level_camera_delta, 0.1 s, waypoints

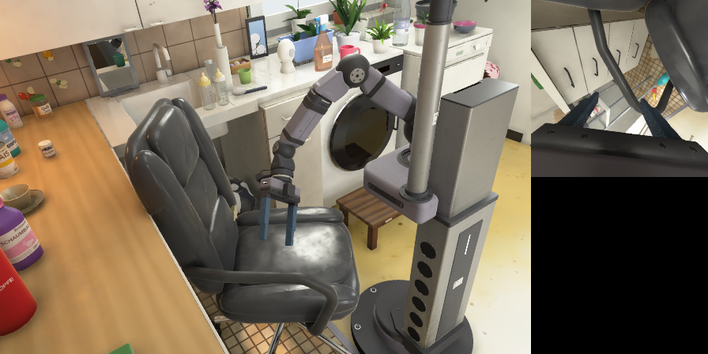R -50 751 817, -16 62 -77, 65 65 39, 96. Camera 1504, -6 55 83, 99 11 0

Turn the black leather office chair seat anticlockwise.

R430520480534481535500
